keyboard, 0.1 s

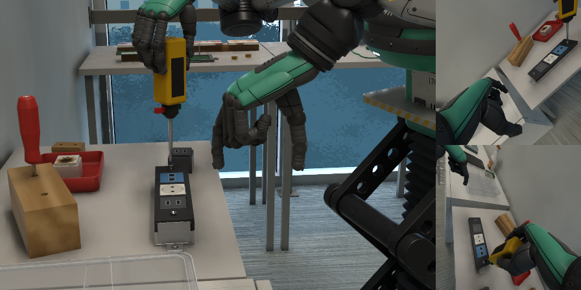R -77 169 981, -2 100 -1, -64 -2 -77, 35, tips 21 22 124, 21 72 126, 4 71 125, -12 69 121, -28 67 109. L 45 233 680, 0 100 1, 100 0 -8, 54, tips 15 0 124, 15 -94 125, 6 -44 74, -10 -40 66, -22 -40 59. Base. Camera 394, 0 30 95, 100 1 0

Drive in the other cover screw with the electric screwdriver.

R> f3 x15
